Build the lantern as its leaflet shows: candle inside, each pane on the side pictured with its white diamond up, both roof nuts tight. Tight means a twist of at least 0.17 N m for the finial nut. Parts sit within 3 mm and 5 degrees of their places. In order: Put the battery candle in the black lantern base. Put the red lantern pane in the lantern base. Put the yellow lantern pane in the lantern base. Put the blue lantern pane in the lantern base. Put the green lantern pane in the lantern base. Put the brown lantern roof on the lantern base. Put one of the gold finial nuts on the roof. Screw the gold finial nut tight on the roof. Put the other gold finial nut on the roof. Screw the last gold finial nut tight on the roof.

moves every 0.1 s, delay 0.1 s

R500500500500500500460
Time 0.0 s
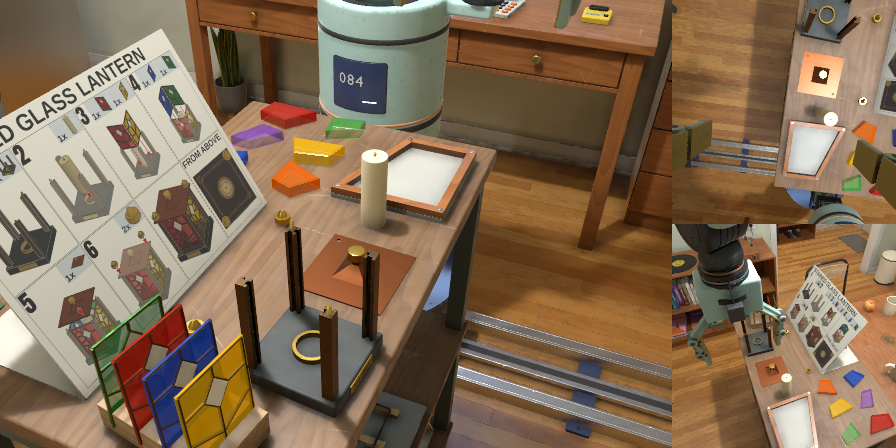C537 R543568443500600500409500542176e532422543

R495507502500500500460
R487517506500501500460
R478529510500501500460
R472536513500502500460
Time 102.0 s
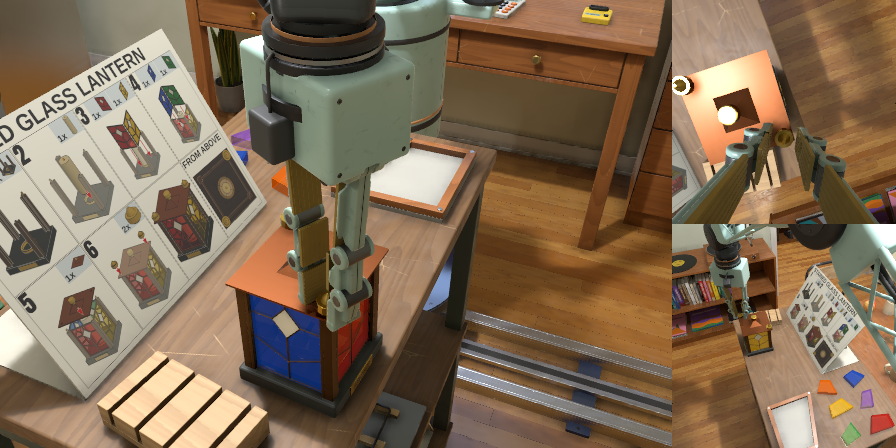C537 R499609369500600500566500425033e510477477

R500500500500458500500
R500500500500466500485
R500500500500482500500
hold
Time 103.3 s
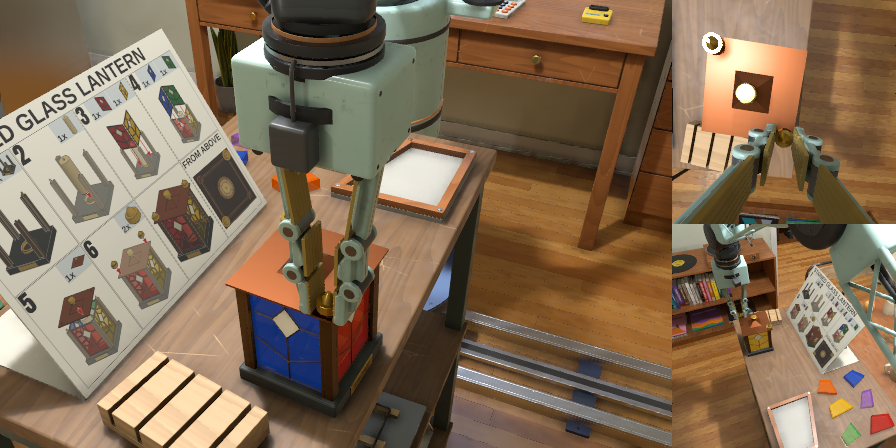C537 R499609369500600500586500448023e510477477

R500500500500542500500
R500500500500542500500
R500500500500542500500
R500500500500543500500
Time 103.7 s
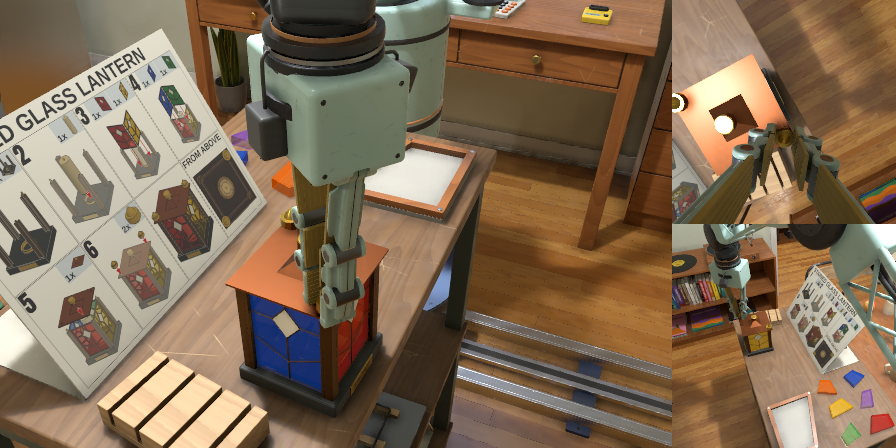C537 R499609369500600500539500408023e510477477

R500500500500543500500
R500500500500542500500
R500500500500542500500
R500500500500542500500
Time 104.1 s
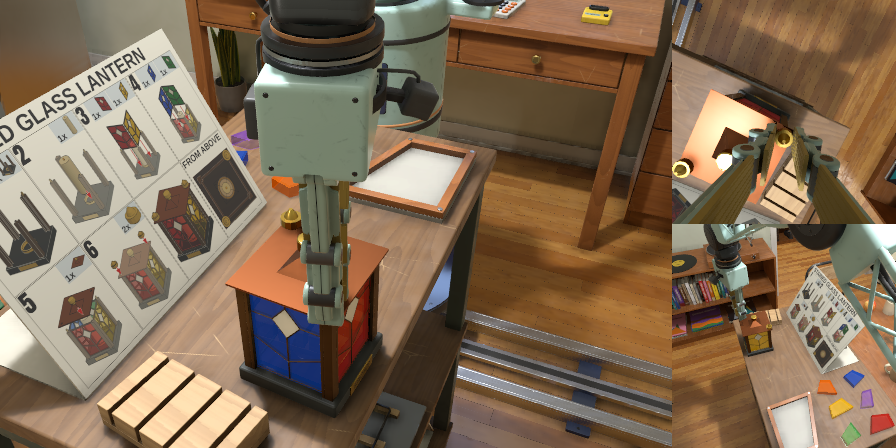C537 R499609369500600500485500401023e510478477

R500500500500542500500
R500500500500542500500
R500500500500543500500
R500500500500542500500
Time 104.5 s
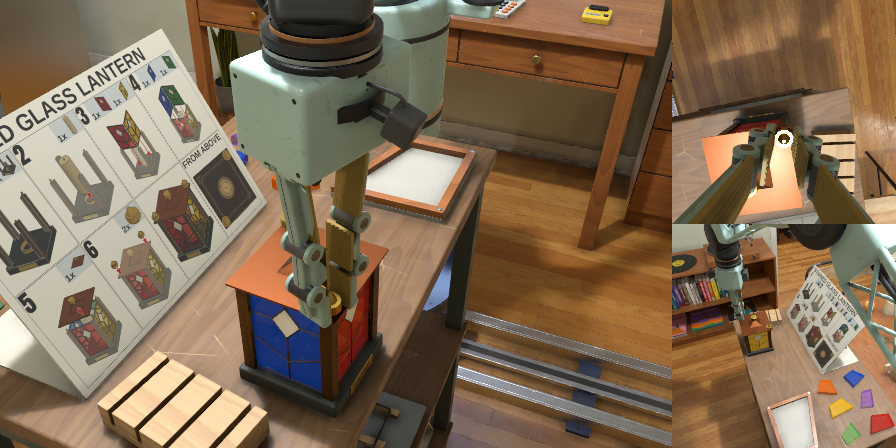C537 R499609369500600500425500434023e510477477

R500500500500542500500
R500500500500542500500
R500500500500543501500
R500500500500542501500
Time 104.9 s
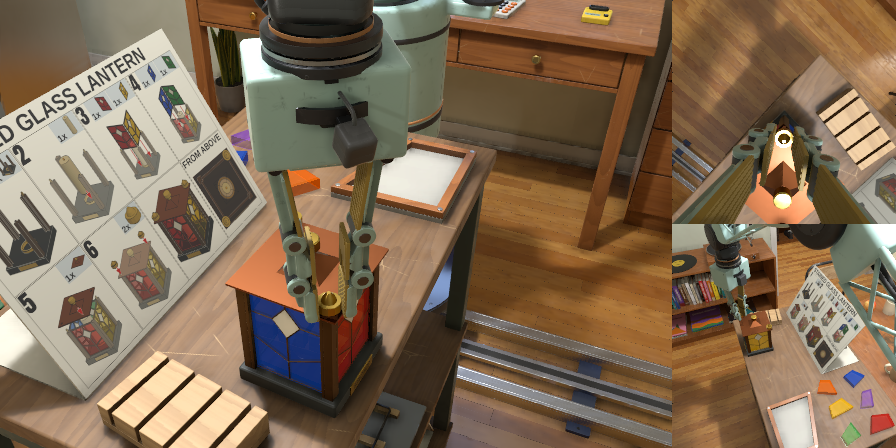C537 R499609369501600500400501490023e510477477

R500500500500542500500
R499500500500542500500
R499500500500542500500
R500500500500542500500
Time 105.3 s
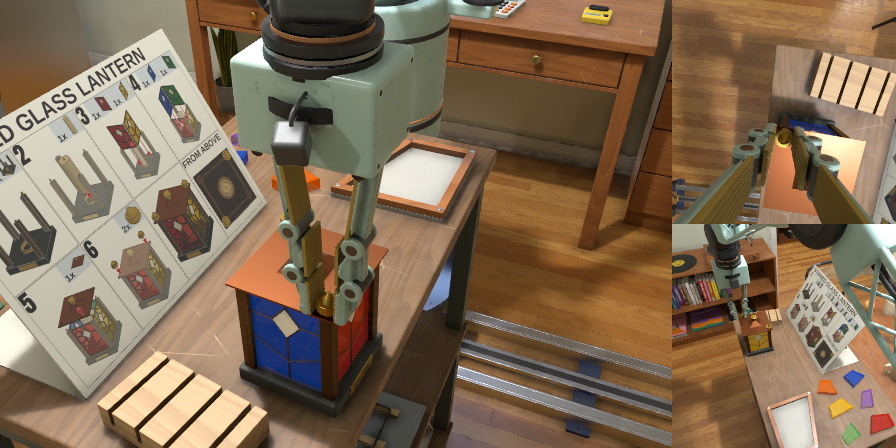C537 R499609369500600500413500550023e510477477

R500500500500542500500
R500500500500542500500
R499500500500543500500
R499500500500542500500
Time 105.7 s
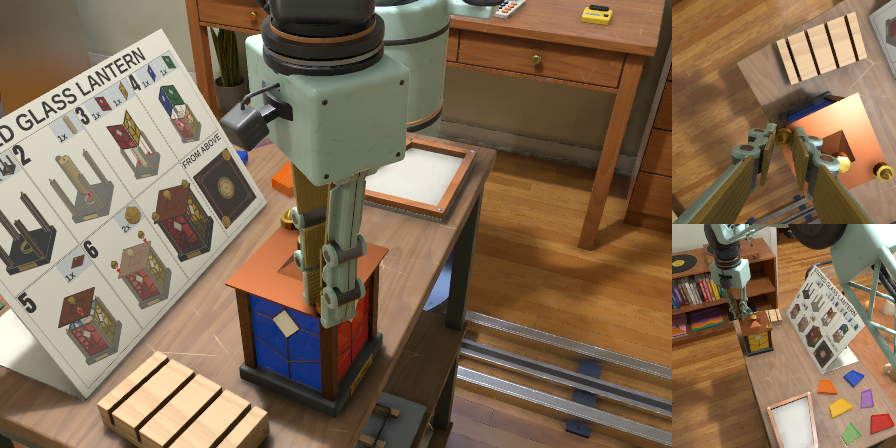C537 R499609369500600500459500591023e510477477

R499500500500542500500
R500500500500542500500
R500500500500542500500
R499500500500542500500
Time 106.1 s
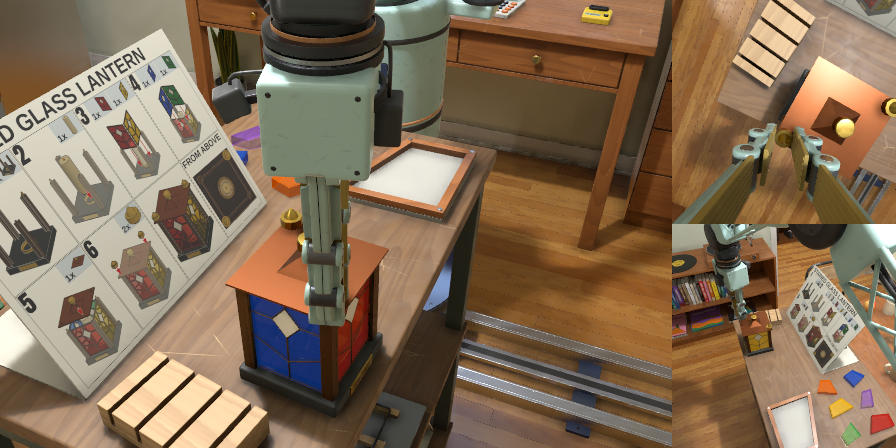C537 R499609369500600500520500598023e510477477

R499500500500543500500
R499500500500543500500
R499499500500542500500
R499499500500542500500
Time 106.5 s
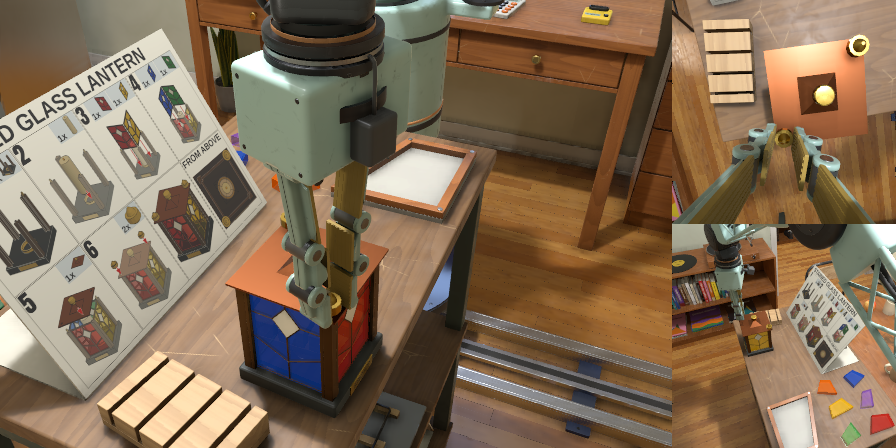C537 R499609369500600500574500567023e510477477

R500499500500542500500
R500499500500537500510
R499499500500521500500
R499499500500507500500
